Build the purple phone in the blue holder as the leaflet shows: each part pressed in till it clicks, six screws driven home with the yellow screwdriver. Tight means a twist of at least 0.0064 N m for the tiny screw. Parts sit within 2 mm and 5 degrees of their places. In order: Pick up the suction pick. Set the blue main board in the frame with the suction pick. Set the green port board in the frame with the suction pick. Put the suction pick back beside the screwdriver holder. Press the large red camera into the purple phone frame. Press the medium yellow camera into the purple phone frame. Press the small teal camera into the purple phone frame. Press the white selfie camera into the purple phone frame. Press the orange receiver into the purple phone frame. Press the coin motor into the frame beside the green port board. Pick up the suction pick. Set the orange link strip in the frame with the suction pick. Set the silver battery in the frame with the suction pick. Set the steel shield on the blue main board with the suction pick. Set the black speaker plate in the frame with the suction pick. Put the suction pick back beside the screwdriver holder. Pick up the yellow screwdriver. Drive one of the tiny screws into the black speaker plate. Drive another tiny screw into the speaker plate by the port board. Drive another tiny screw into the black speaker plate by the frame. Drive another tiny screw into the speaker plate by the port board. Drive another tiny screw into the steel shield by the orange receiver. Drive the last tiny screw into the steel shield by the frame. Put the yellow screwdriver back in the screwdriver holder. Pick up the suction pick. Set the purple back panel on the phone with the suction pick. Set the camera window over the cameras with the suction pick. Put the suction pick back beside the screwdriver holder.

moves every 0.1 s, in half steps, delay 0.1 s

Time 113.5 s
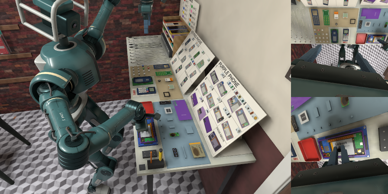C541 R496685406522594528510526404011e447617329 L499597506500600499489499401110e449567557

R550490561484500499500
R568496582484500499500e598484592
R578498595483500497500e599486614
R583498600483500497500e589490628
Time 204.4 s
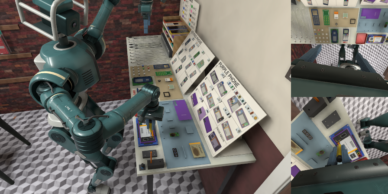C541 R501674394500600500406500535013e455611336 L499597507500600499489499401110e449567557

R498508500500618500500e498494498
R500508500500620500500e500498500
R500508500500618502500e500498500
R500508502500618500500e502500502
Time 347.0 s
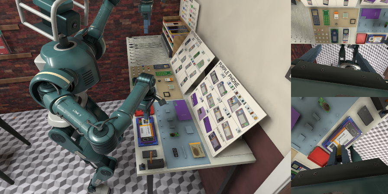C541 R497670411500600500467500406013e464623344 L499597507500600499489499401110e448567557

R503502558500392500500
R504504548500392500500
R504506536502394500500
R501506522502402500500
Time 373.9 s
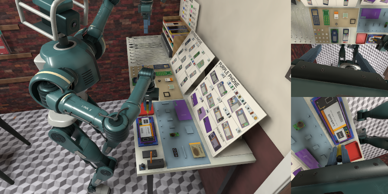C541 R498674426500600501404499529013e471627357 L499597507500600499489499401110e448566557

R500508498498620500500
R500508498500618500500
R500508498498618500500
R500508498498618500500
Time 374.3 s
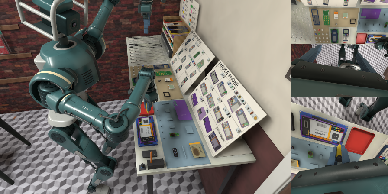C541 R498674426500600501460499591013e471629357 L499597507500600499489499401110e448566557

R500508500498618500500
R500508498498620500500
R500508498500618500500
R500508498500620502500
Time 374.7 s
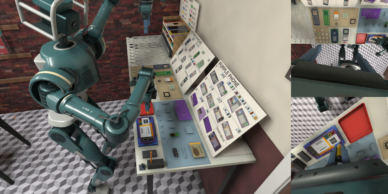C541 R498674427500600500532500595013e471630357 L499597507500600499489499401110e448566557

R500508500498620502500
R500508500498618502500
R500508500498610500500
R498502498500570500500e500500500
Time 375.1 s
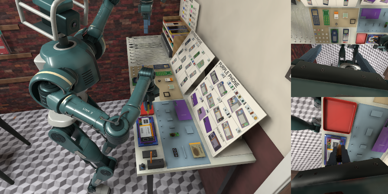C541 R498674427500600500593500537013e471632358 L499597507500600499489499401110e448566557

R498498498500520502500
R500496500500460502500
R500494500500412500500
R500498500500390500500
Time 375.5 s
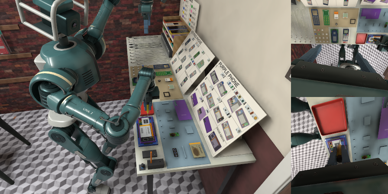C541 R498673426499600500595501530013e471631358 L499597506500600499489499401110e448567557

R500500500500386500500
R500500500500384500500
R500500500500382500500
R500500500502384500500
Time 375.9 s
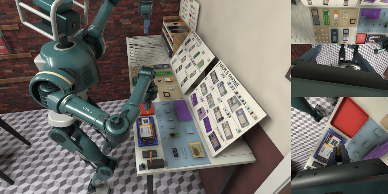C541 R498673426499600500551501586013e472630358 L499597507500600499489499401110e448567557

R500500498502384500500
R500500498500384500500
R500500498500382500500
R500500500500384500500
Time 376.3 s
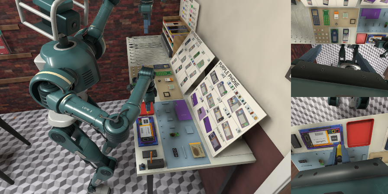C541 R498673426499600500458500591013e472628357 L499597506500600499489499401110e448567557

R500500500500384500500
R500500500500384500500
R502500500502384500500
R502500500502384500500
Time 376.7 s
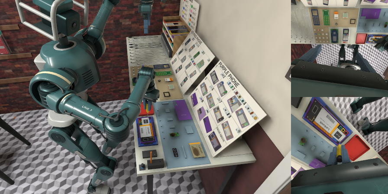C541 R498673426500600500407500538013e472627357 L499597507500600499489499401110e448567557

R500500500500384500500
R500500500500384500500
R500500500500384500500
R502500500500384500500
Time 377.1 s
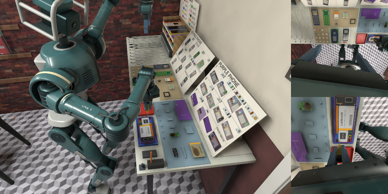C541 R498673426500600500410500456013e472626356 L499597507500600499489499401110e448567557

R500500502500384500500
R500500502500382500500
R500500500500384500500
R500500500500384500500
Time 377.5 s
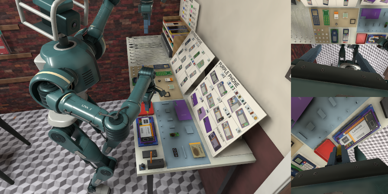C541 R498673426500600500486500401013e472625356 L499597507500600499489499401110e448567557

R500502500500384500500
R500502500500384500500
R500502500500392500500
R500502500500430500500
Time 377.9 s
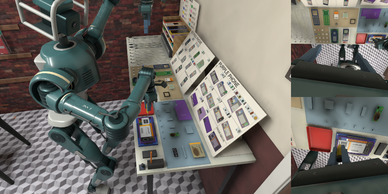C541 R498673426499600500564501423013e472624356 L499597507500600499489499401110e448567557

R500504500
R500506500
R500508500500500500500
hold
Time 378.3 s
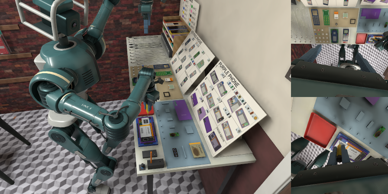C541 R498674426499600500579501438013e472624356 L499597507500600499489499401110e448567557

hold
R500508500
hold
hold
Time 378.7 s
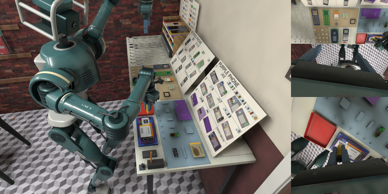C541 R498674426499600500579500439013e472624357 L499597507500600499489499401110e448567557

hold
hold
hold
hold
hold
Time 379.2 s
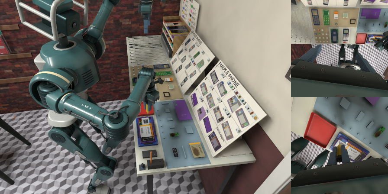C541 R498674426499600500579500439013e472624357 L499597507500600499489499401110e448567557

hold
hold
hold
hold
hold
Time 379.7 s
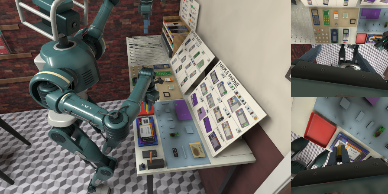C541 R498674426500600500579500439013e472624357 L499597507500600499489499401110e448567557

hold
hold
hold
hold
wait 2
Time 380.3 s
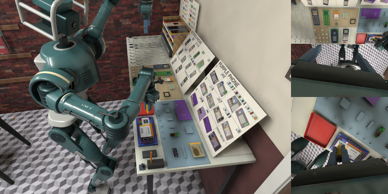C541 R498674426500600500579500439013e472624357 L499597507500600499489499401110e448567557

hold
hold
hold
hold
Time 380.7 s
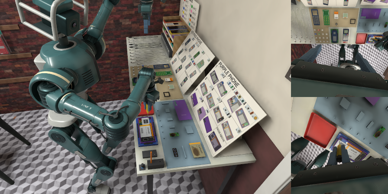C541 R498674426500600500579500439013e472624357 L499597507500600499489499401110e448567557

hold
hold
hold
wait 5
R500508500500548500500
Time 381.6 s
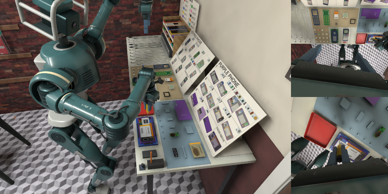C541 R498674426499600500579501439013e472624357 L499597507500600499489499401110e448567557

R500508500500596500500
R500508500500618500500
R500508500500618500500
R500508500500618500500
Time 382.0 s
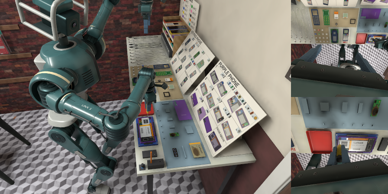C541 R498674426500600500516500401013e472625357 L499597507500600499489499401110e448567557

R502508498500620500500
R500508498500618500500
R500508498500618500500
R500508498500618500500
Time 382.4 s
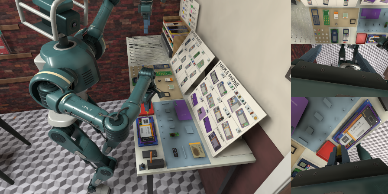C541 R498674426500600500444500417013e472626357 L499597507500600499489499401110e448567557

R500508498500618500500e497504496
R500508498498618500500
R500508498498618500500
R500508498500618500500
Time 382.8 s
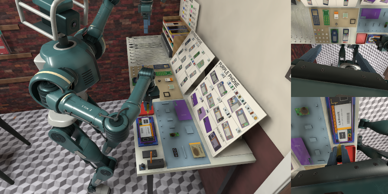C541 R498674426500600500400500498013e472627357 L499597507500600499489499401110e448566557

R500508498500620500500
R498508498500618500500
R498508498498618500500
R500508500498618502500
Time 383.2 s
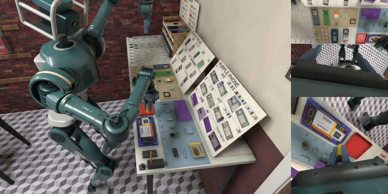C541 R498674426501600500426500567013e471629357 L499597507500600499489499401110e448566557

R500508500500616502500
R498508500500618500500
R498508500500620500500
R500508500500620502500
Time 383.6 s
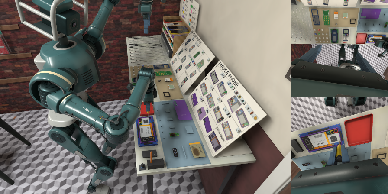C541 R498674426500600500501500600013e471631357 L499597507500600499489499401110e448566557

R500508500500620502500
R500508500500618500500
R500508500500618500500e502488500
R500508500500620500500e501484496
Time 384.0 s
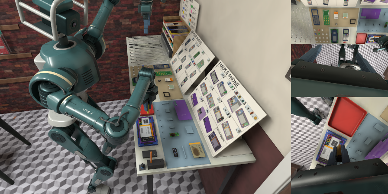C541 R498674426500600500582500557013e471632358 L499597507500600499489499401110e448566557

R500508500500612500500e499494496
R500502500500572500500
R500498500500522502500
R500496500500460500500
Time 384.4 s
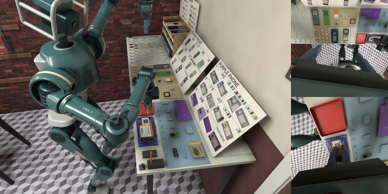C541 R498674426500600500600500509013e471631357 L499597507500600499489499401110e448566557

R500496500500410500500
R500498500500388500500
R500498500500384500500
R500500500500384500500
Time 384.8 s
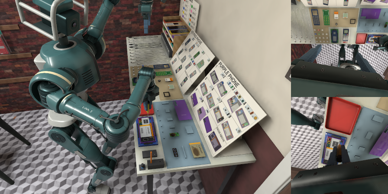C541 R498673426500600500568500573013e472629357 L499597507500600499489499401110e448566557

R500500500500384500500
R500500498500384500500
R500500498500384500500
R500500500500384500500
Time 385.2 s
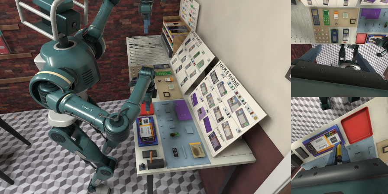C541 R498673426499600500500500600013e472628357 L499597507500600499489499401110e448566557

R500500500502384500500
R500500500502386500500
R500500498500384500500
R500500500500384500500
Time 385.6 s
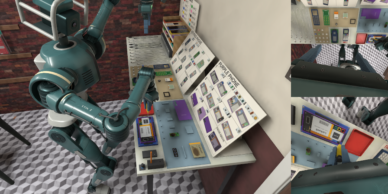C541 R498673426500600500425500566013e471627357 L499597507500600499489499401110e448566557

R502500500500384500500
R502500500500384500500
R500500500500384500500
R500500500500382500500
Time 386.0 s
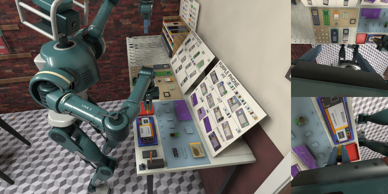C541 R498673426500600500403500476013e472625356 L499597507500600499489499401110e448566557

R500500500500386500500
R502500500500384500500
R500500500500384500500
R500500500500382500500
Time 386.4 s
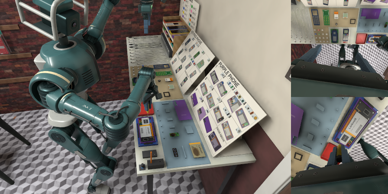C541 R498673426500600500453500411013e472624356 L499597507500600499489499401110e448566557

R500500502500382500500
R500500502500384500500
R500502502500384500500
R500502500500384500500
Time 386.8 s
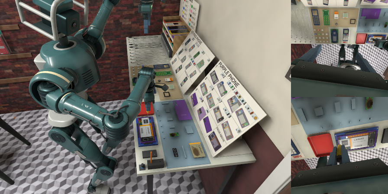C541 R498673426500600500537500407013e472623357 L499597507500600499489499401110e448566557

R500504500500392500500
R500504500500430500500
R500504500
R500506500500496500500
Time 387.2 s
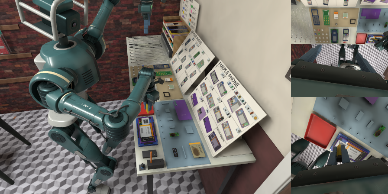C541 R498674426500600500578501437013e472623356 L499597507500600499489499401110e448566557

R500508500
hold
R500510500
hold
hold
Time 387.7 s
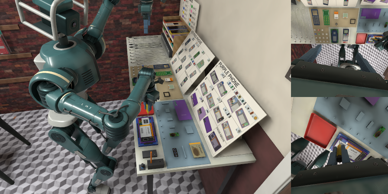C541 R498674427500600500579500438013e472623357 L499597507500600499489499401110e448566557

hold
hold
hold
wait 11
R500508498500546500500
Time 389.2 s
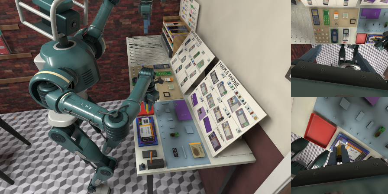C541 R498674427500600500579500438013e472623357 L499597507500600499489499401110e448566557

R500508498500592500500
R500510498500612500500
R500510498500614500500
R500508498500616500500
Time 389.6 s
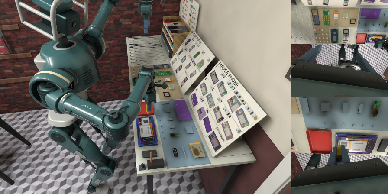C541 R498674426500600500518500402013e472624356 L499597507500600499489499401110e448566557

R500508498500616502500
R500510498500616502500
R500510498500614500500e500502502
R500508498500616500500
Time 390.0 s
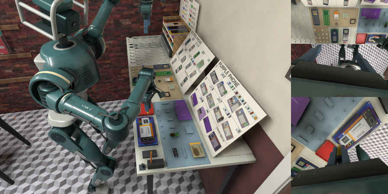C541 R498674426500600500439500421013e472625356 L499597507500600499489499401110e448566557

R500508498500614500500
R500510500500614500500
R498510500498614500500
R498508500500614500500
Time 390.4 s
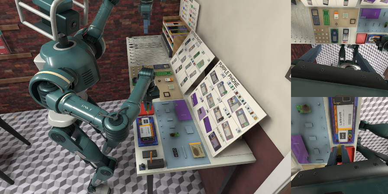C541 R498674426500600500400500491013e472626357 L499597507500600499489499401110e448566557

R500508498500616500500
R500510498500616500500
R500510500500616500500
R500508500500616500500
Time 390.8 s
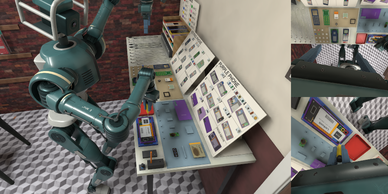C541 R498674426500600500426500568013e471628357 L499597507500600499489499401110e448566557

R500508500500616500500
R500510500500616500500
R500510500500614500500
R500508500500616500500
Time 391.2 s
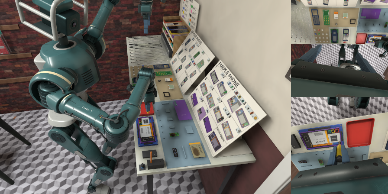C541 R498674426500600500500500600013e471630357 L499597507500600499489499401110e448566557

R500508500500614502500
R500510500500616502500e498510498
R500510500500616500500e500504502
R500508500498614500500e498512500
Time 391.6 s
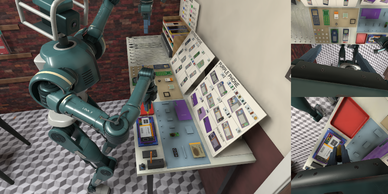C541 R498674426500600500573500568013e471631357 L499597507500600499489499401110e448567557

R500508500500608502500e498514502
R500502500500568502500
R498496500500520500500
R498494500500462500500
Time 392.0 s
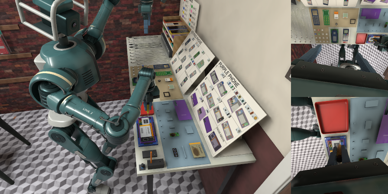C541 R498674426500600500597500524013e471632358 L499597507500600499489499401110e448567557

R500494500500416500500
R500496498500394500500
R500496498500390500500
R500496500500390500500
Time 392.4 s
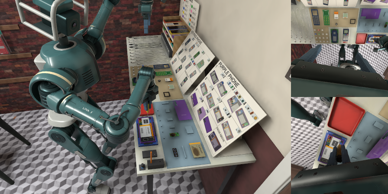C541 R498673426500600500566500575013e471631358 L499597507500600499489499401110e448567557

R500496500500396500500
R500498500500434500500
hold
hold
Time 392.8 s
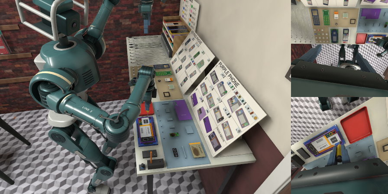C541 R498672426499600500512500599013e472629357 L499597507500600499489499401110e448567557

hold
R500500500500500500500
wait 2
R502506502
R502512502
R502512500
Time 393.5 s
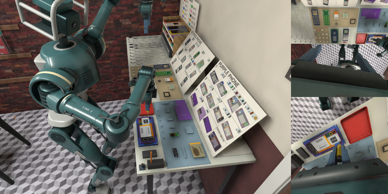C541 R498673426499600500512500599013e472629358 L499597507500600499489499401110e448567557

R500508500
R500508500
R500510500
hold
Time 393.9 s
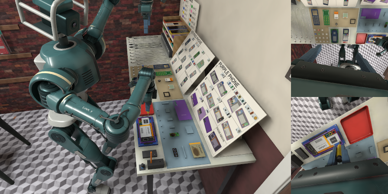C541 R498674426500600500512500599013e471630357 L499597507500600499489499401110e448567557

hold
hold
hold
hold
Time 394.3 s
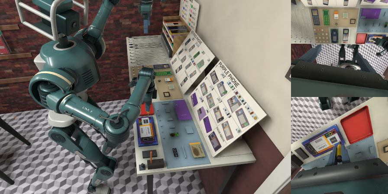C541 R498674426500600500512500599013e471630358 L499597507500600499489499401110e448567557

hold
hold
hold
R500504500
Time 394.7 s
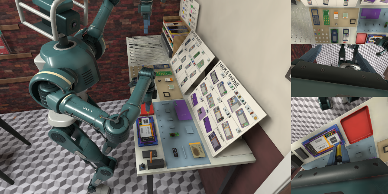C541 R498674426500600500512500599013e472630358 L499597507500600499489499401110e448567557

R498498500
hold
R500500500
R500502500
R500504500
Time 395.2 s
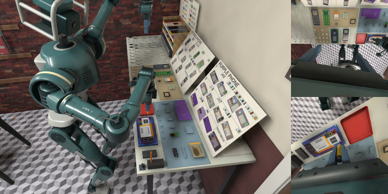C541 R498674426499600500512500599013e472630357 L499597507500600499489499401110e448567557

R500506500
R500510500
hold
hold
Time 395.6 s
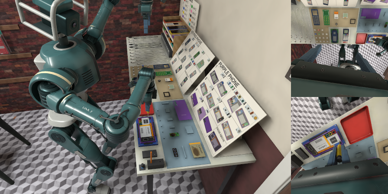C541 R498674426500600500512500599013e471630357 L499597507500600499489499401110e448567557

hold
R500510500500544500500
R500510500500590500500
R500510500500610500500
